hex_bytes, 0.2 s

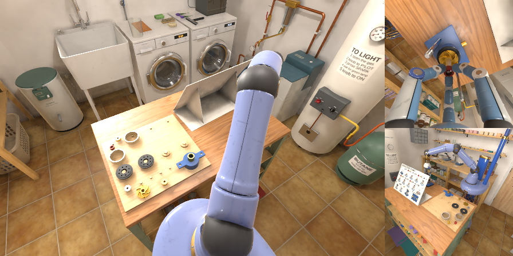R 291 609 641, -1 100 0, 48 0 88, 16, tips 0 -15 146, 14 8 146, -14 8 146. Base. Head -29 49. Camera 754, 0 75 66, 100 0 0

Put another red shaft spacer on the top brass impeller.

7FE800823800800800FE7800800800800800800800800800800800800800800
